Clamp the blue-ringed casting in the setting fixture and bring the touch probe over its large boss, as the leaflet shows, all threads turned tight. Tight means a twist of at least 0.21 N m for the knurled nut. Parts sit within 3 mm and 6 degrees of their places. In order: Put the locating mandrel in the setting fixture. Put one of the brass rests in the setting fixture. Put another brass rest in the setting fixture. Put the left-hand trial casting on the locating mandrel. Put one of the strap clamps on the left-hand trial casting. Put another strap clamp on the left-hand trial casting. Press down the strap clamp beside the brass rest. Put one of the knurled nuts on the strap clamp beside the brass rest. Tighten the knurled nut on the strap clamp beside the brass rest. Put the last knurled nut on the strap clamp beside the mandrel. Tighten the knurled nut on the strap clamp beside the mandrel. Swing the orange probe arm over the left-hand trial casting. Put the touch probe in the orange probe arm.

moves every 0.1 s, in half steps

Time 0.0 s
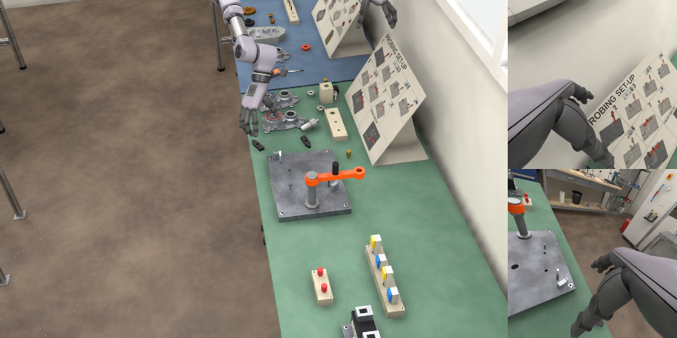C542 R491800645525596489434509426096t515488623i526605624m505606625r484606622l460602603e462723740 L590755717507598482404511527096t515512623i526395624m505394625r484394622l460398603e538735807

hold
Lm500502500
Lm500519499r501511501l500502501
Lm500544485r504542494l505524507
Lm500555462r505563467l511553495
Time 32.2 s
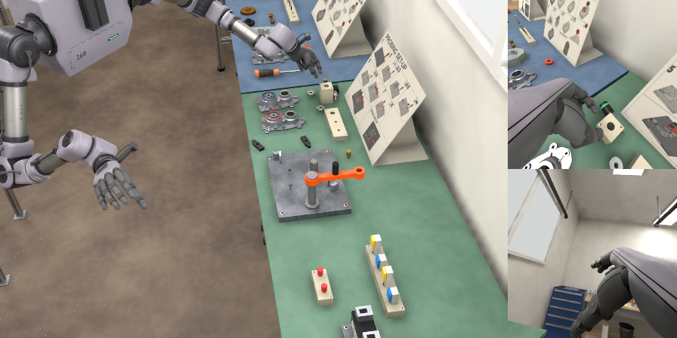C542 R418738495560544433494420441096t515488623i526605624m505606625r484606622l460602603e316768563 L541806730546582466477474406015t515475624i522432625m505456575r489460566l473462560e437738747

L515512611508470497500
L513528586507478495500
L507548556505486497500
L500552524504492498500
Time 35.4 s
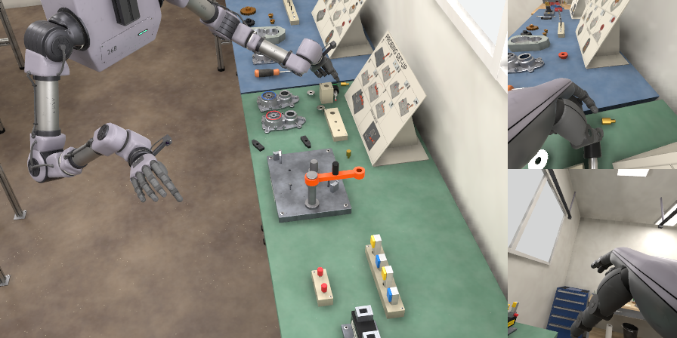C542 R438738499560544433493419441096t515488623i526605624m505606625r484606622l460602603e337768568 L559821742557581492517478404015t515475624i522432625m505456575r489460566l473462560e458755734

L501500498500500500500
hold
L500502503
L512514508500496500500
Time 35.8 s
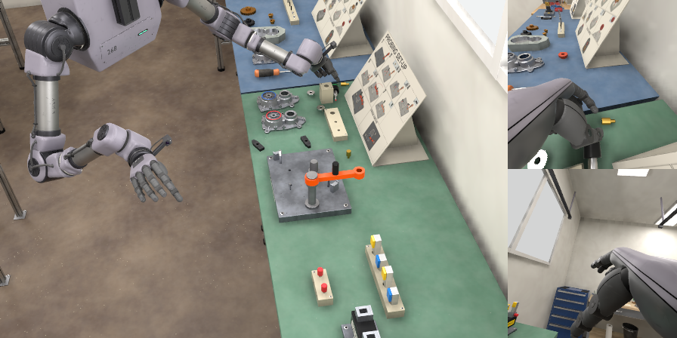C542 R438738499560544433493420441096t515488623i526605624m505606625r484606622l460602603e337768568 L560821742558581492517478404015t515475624i522432625m505456575r489460566l473462560e458755734

L524526513500492497500
L526534512500492497500
L522534511500494500500
L515530505500496500500
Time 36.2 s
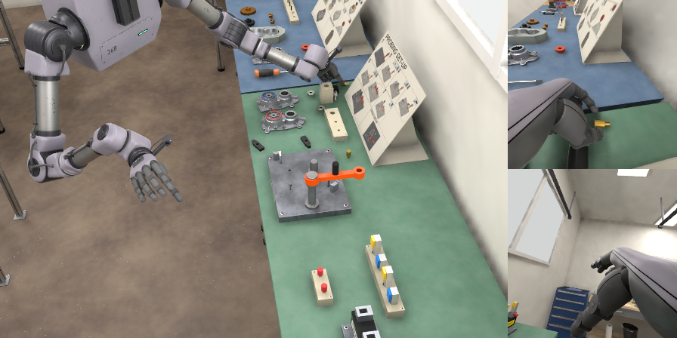C542 R438738499560544433493419441096t515488623i526605624m505606625r484606622l460602603e337768568 L565828745558581494522477405015t515475624i522432625m505456575r489460566l473462560e465757724

L510524501
L503514500
hold
hold
Lt500499501i500499501
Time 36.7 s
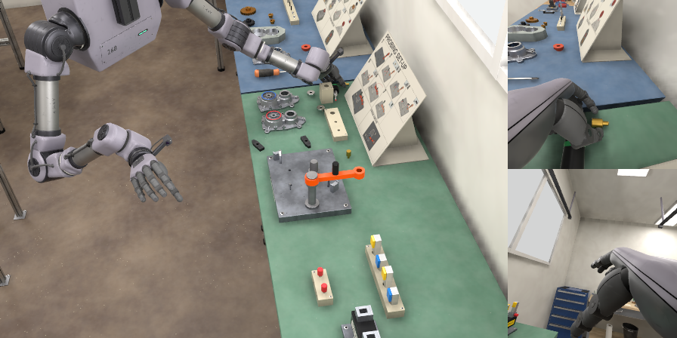C542 R439738499560544433493420441096t515488623i526605624m505606625r484606622l460602603e337768568 L566830745559581495522478405015t515475624i522434625m505456575r489460566l473462560e467758719

Lt500496500i500503500
Lt500495500
Lt500494500i499504500
hold
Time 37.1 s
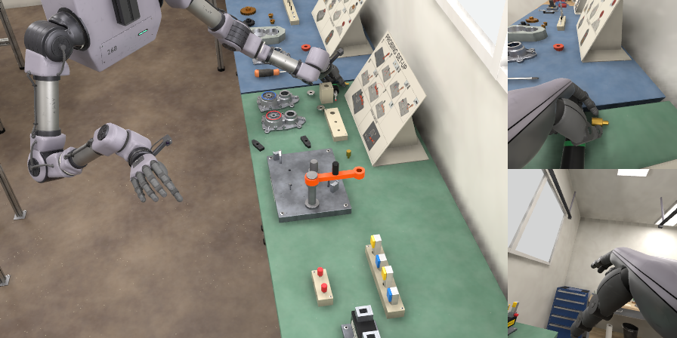C542 R439738499560544433493420441096t515488623i526605624m505606625r484606622l460602603e337768568 L566830745559581495523478405008t515470624i522437625m505456575r489460566l473462560e467758719

L498504499t500496500i500503501
Lt500495500i499504500
Lt500495500i499504500
Lt500499500i500501500
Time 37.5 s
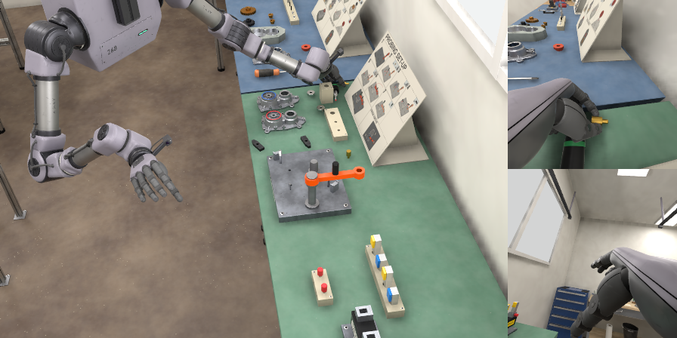C542 R439738499560544433493420441096t515488623i526605624m505606625r484606622l460602603e337768568 L566830745559581495522478405003t515467625i522440626m505456575r489460566l473462560e467758719

Lt501493498i499507498m500500499r500500499l500500499
Lt502487495i499513495m500500497r500500497l500500497
Lt502483494i498517493
Lm500500497r500500497
